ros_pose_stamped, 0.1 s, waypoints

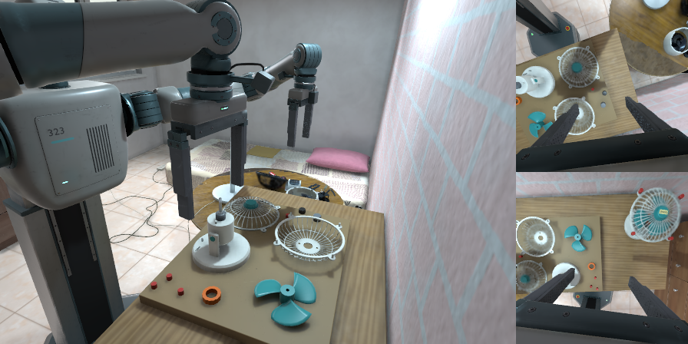R 596 -36 364, 0 0 -100, 0 -100 0, 128. L 522 500 311, 0 0 -100, 0 100 0, 110. Base. Camera 889 -386 611, -46 78 -41, 85 52 3
right_pose: {position: {x: 0.5962, y: -0.0360, z: 0.3636}, orientation: {x: 1.000, y: 0.000, z: -0.001, w: 0.000}}
right_gripper: {position: 0.1280}
left_pose: {position: {x: 0.5221, y: 0.4998, z: 0.3114}, orientation: {x: 0.001, y: -1.000, z: 0.002, w: 0.002}}
left_gripper: {position: 0.1102}
base: {forward: 0.0000, left: 0.0000, turn_left: 0.000}

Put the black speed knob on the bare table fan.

right_pose: {position: {x: 0.5968, y: -0.0354, z: 0.3633}, orientation: {x: 1.000, y: 0.000, z: 0.000, w: 0.000}}
left_pose: {position: {x: 0.5298, y: 0.5012, z: 0.2766}, orientation: {x: 0.001, y: -1.000, z: 0.007, w: -0.002}}
left_gripper: {position: 0.0861}
